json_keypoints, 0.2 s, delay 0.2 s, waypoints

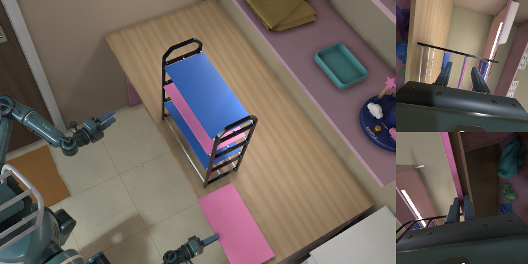R 594 -472 -5, 95 -30 6, 6 -3 -100, 11. L 564 134 260, 100 2 -6, 6 0 100, 45. Base. Camera 102 -654 1728, 40 30 -87, 71 -70 8
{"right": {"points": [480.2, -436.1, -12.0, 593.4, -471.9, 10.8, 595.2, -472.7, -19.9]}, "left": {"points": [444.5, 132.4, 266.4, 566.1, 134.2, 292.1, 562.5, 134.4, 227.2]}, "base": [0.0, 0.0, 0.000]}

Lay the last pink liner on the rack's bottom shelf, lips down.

{"right": {"points": [476.8, -432.0, -6.4, 590.3, -468.5, 10.6, 591.3, -469.0, -9.6]}, "left": {"points": [445.5, 132.5, 266.4, 567.2, 134.3, 292.1, 563.5, 134.5, 227.1]}, "base": [0.5, 0.3, 0.000]}
